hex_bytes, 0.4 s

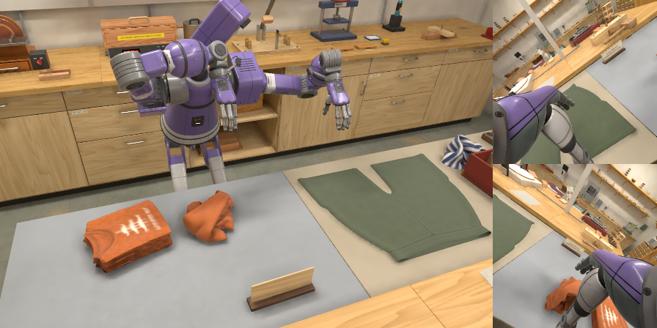R -46 605 1100, 0 100 0, 32 0 -95, 96, tips 15 -12 123, 21 106 124, 4 106 125, -13 107 122. L 342 659 1214, 0 100 0, -32 0 95, 96, tips 15 12 123, 21 -106 124, 4 -106 125, -13 -107 122. Base. Camera 1721, 1 58 81, 100 -2 0

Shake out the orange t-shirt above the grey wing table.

800800800800800800000800800800800800800800800800800800800800800800800800800000800800800800800800800800800800800800813866822
